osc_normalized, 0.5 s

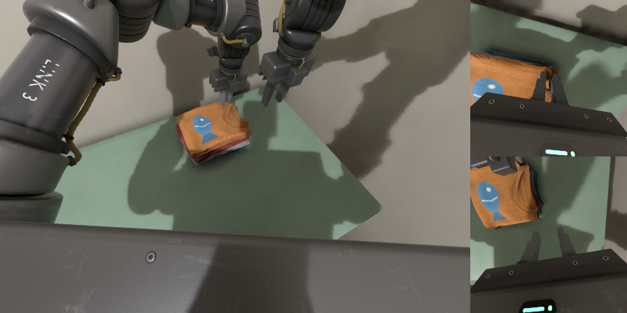R 494 -76 207, 6 13 -99, 51 -86 -8, 34. L 614 64 87, 5 15 -99, 51 -86 -11, 11. Base. Camera 118 3 528, 51 3 -86, 5 -100 0

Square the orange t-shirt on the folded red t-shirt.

[0.000, 0.000, 0.000, 0.000, 0.000, 0.000, 0.38, 0.004, -0.009, 0.016, -0.007, 0.002, 0.001, 0.74, 0.000, 0.000, 0.000]
